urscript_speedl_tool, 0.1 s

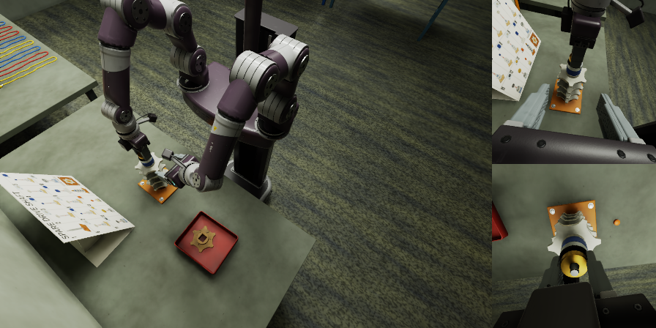R -356 743 488, 0 100 0, -83 0 56, 37. L -224 668 390, -66 57 49, 59 0 81, 72. Base. Camera 1001, 4 85 52, 100 -4 0

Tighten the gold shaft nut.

speedl(in_tool([0.000, 0.000, 0.000, -0.02, -0.03, 2.01]), a=5) # right
rq_move(255) # right
speedl(in_tool([0.000, 0.000, 0.000, 0.00, 0.00, 0.00]), a=5) # left
rq_move(61) # left
set_base([0.000, 0.000, 0.00])
